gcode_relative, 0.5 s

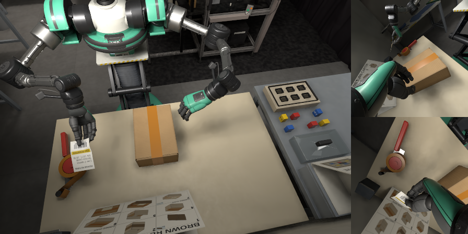R 575 -150 1038, 94 0 -33, -33 0 -94, 0, tips 15 43 124, 20 53 125, 4 53 125, -12 49 122, -27 50 110. L 500 274 1022, -1 -14 -99, -6 99 -14, 12, tips 15 -33 124, 21 -61 125, 4 -61 126, -12 -61 122, -28 -63 109. Base. Camera 919 146 1711, -50 9 -86, 17 99 0

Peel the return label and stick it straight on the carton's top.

T1 G91 G1 X0.4 Y-0.2 Z-0.3
T2 G91 G1 X0.3 Y-0.1 Z-0.1 A0.0 B0.0 C0.0 S13.0
M100 (base) 0.3 -0.1 0.0
